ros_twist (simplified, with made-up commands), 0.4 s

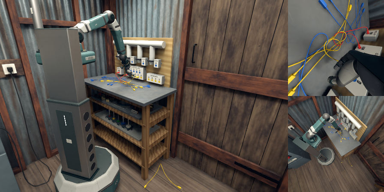R 567 -240 937, 13 -70 -70, 65 60 -47, 16, tips 15 25 125, 15 69 125, 6 43 74. Base. Camera -915 -795 1325, 90 26 -35, 29 -96 1

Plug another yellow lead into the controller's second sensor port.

twist: {linear: {x: -0.038, y: -0.082, z: 0.000}, angular: {x: 0.56, y: -0.40, z: -1.21}}
gripper: {position: 0.016}
thumb: {thumb_x: 0.000, thumb_y: 0.000, thumb_z: 0.000}
index: {index_x: 0.000, index_y: 0.000, index_z: 0.000}
middle: {middle_x: 0.000, middle_y: 0.000, middle_z: 0.000}
cmd_vel: {linear: {x: 0.000, y: 0.000}, angular: {z: 0.000}}
